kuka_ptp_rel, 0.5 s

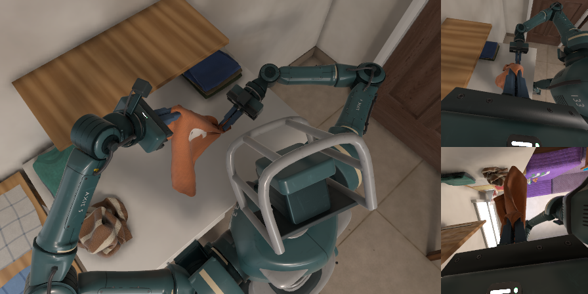R joints 86 74 -88 122 160 -48 97, 351 -111 1035, -8 97 -24, -99 -10 -8, 4. L joints 130 46 -78 101 -40 72 -24, 347 53 1284, 11 -76 -64, -99 -1 -17, 2. Torso joints 323. Base. Camera 4 227 1891, 32 -30 -90, -67 -74 1

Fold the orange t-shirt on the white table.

R: PTP_REL {A1 -0.13, A2 0.18, A3 -0.05, A4 -0.30, A5 0.05, A6 -0.55, A7 0.13}
R: GRIP(45.4)
L: GRIP(0.0)
